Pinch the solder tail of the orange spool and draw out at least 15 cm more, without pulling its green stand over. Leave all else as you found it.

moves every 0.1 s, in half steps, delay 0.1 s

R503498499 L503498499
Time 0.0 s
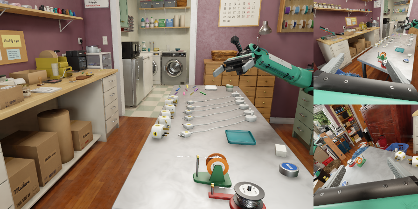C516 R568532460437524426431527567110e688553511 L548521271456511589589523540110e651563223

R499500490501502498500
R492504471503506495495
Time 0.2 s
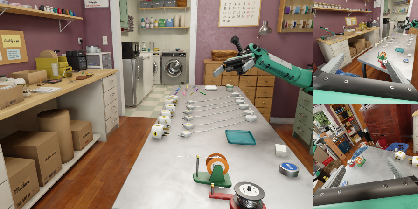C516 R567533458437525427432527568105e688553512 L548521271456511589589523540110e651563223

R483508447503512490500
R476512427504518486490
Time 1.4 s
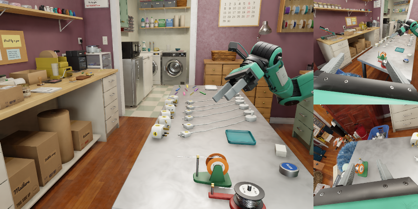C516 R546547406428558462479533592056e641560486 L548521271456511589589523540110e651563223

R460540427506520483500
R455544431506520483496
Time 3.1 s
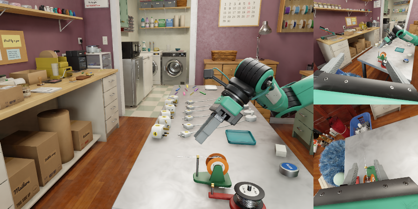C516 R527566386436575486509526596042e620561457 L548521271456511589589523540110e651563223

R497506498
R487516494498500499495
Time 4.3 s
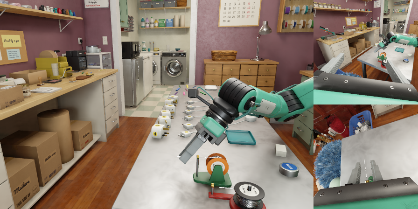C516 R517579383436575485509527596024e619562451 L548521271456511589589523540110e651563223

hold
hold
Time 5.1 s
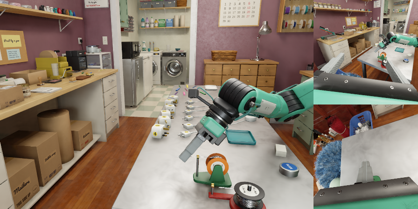C516 R515578383435575485509527596000e618561450 L548521271456511589589523540110e651563223

R456496506
R445498506
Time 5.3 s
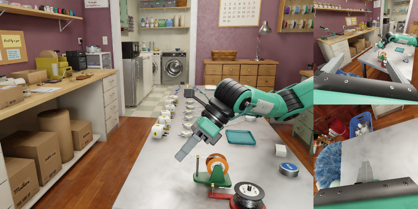C516 R512578383435574486510527596000e616559448 L548521271456511589589523540110e651563223

R439496508500500504500
R439496508
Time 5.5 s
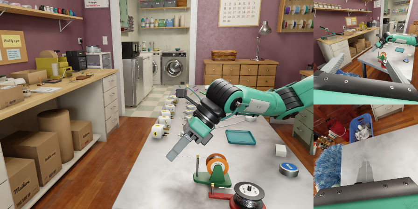C516 R505579384434574486510527596000e613556445 L548521271456511589589523540110e651563223

R438496509500502504500e469452479
R439494508500502504500e467448473
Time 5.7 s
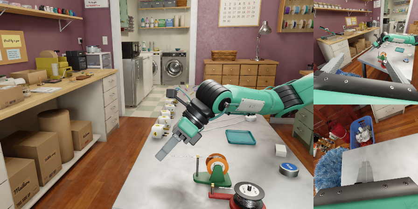C516 R496579385433573486510527596000e610552443 L548521271456511589589523540110e651563223

R438494509500502504500
R439496508500500504500
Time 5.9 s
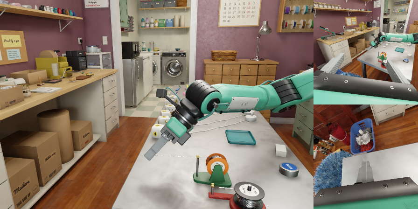C516 R490578385432572486510528596000e607547439 L548521271456511589589523540110e651563223

R439496508500500504500
R442496507500502504500
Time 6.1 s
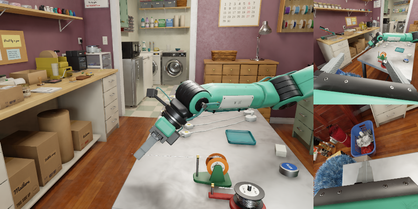C516 R481578386431571486509528596000e604542433 L548521271456511589589523540110e651563223

R452496506500502504500
R466496505
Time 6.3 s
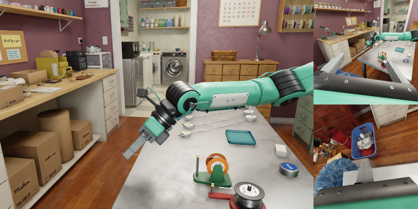C516 R477578387430570486510528595000e602536426 L548521271456511589589523540110e651563223

R479496504
hold
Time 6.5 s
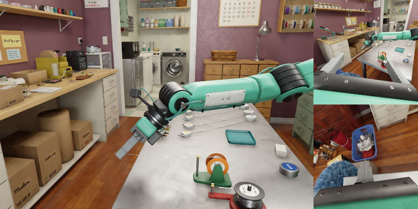C516 R472578387430570486510528595000e600532421 L548521271456511589589523540110e651563223

hold
R504498505
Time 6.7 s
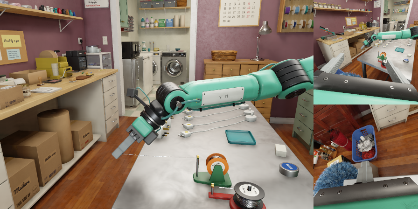C516 R472578387430570486510528595000e600532420 L548521271456511589589523540110e651563223

hold
hold
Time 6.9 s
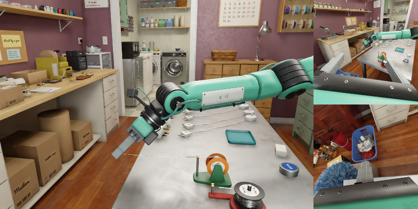C516 R472578387430570487510528595000e600531420 L548521271456511589589523540110e651563223

hold
hold
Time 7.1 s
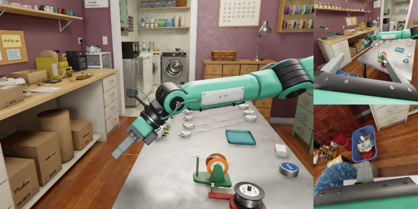C516 R472578387430570487510528595000e600531420 L548521271456511589589523540110e651563223

R508496502
R511496502
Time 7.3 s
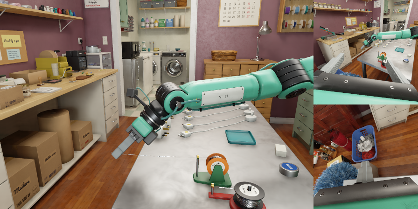C516 R472578387430570487510528595000e600532420 L548521271456511589589523540110e651563223

hold
hold
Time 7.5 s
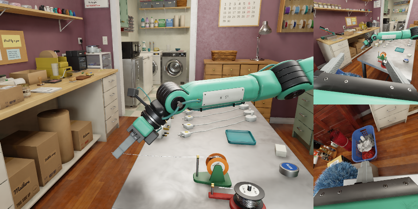C516 R472578387430570487510528595000e601532421 L548521271456511589589523540110e651563223

hold
R504496500499500502533
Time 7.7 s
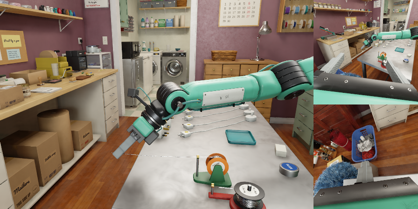C516 R472578387430570487510528595000e601532421 L548521271456511589589523540110e651563223

hold
R505496503500500500500
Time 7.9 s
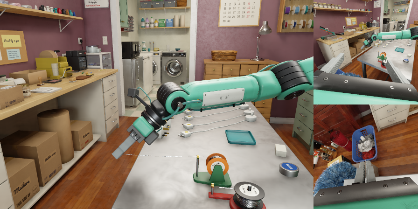C516 R472578387429569486510529595033e601533422 L548521271456511589589523540110e651563223

hold
R506494501500500500505
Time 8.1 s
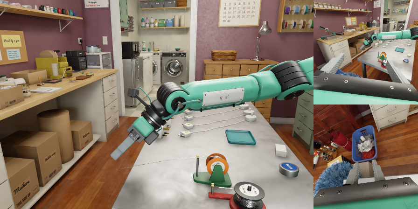C516 R472578387429569487510528595033e601533422 L548521271456511589589523540110e651563223

R517486503
R528472508500500500511
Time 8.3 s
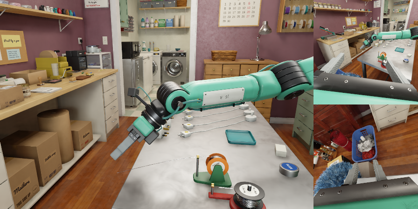C516 R474576387429570487510528595047e601534424 L547521271456511589589523540110e651563223

R541452513
R551434512500500500512
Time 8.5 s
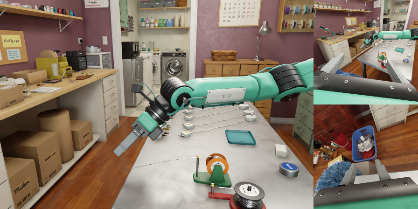C516 R477572388429570487510528595049e602537432 L548521271457511589589523540110e651563223

R552424510
R546424509500500500505
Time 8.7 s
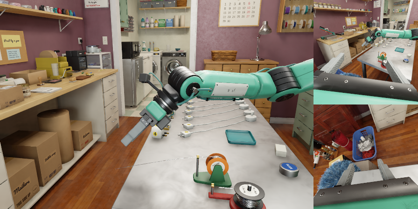C516 R483564389429569487510528596061e604539440 L548521271456511589589523540110e651563223

R532438505
R519456504
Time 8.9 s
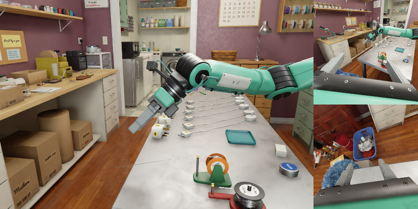C516 R487557390429569487510528596066e604538444 L548521271456511589589523540110e651563223

R508476502
hold
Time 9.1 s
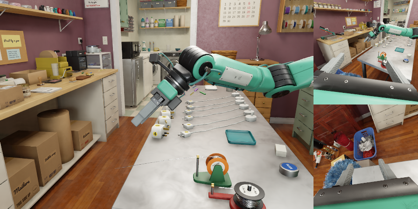C516 R488554390429570487510528596066e604537444 L548521271456511589589523540110e651563223

R503496502
hold
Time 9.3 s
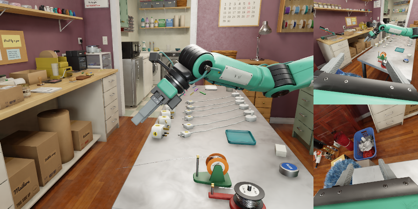C516 R488554390429570487510528596066e604537444 L547521271456511589589523540110e651563223

hold
hold
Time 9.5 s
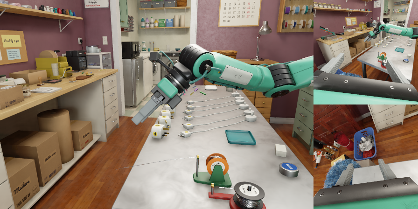C516 R488554390429570487510528596066e604537444 L548521271456511589589523540110e651563223

hold
hold
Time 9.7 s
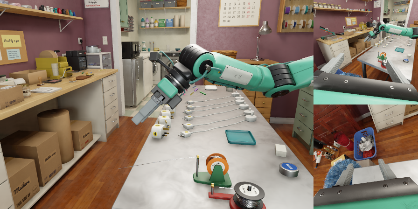C516 R488554390429570487510528596066e604537444 L548521271456511589589523540110e651563223

hold
hold
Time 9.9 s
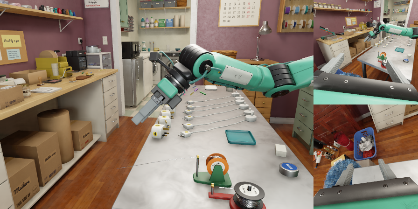C516 R488554390429570487510528596066e604537444 L548521271456511589589523540110e651563223

hold
hold
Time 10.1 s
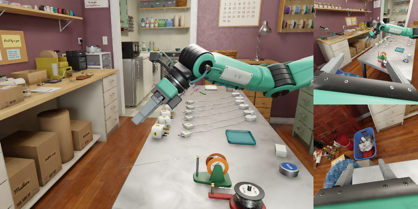C516 R488554390429570487510528596066e604537444 L548521271456511589589523540110e651563223

done
